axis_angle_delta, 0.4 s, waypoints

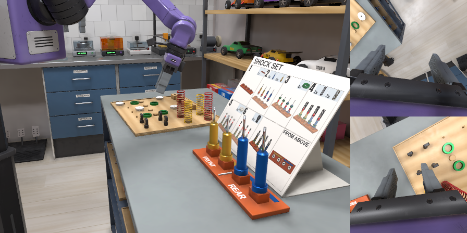R 316 -398 977, -22 32 -92, 83 56 0, 52. L 490 166 1153, 0 0 -100, 0 100 0, 94. Base. Camera -593 -950 1220, 83 45 -31, 48 -88 0

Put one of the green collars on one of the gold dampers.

right position: 7.9 11.1 -3.5; rotation: 0.22 0.07 -0.97 26.5
left position: 0.0 0.0 0.0
base: 0.0 0.0 0.0
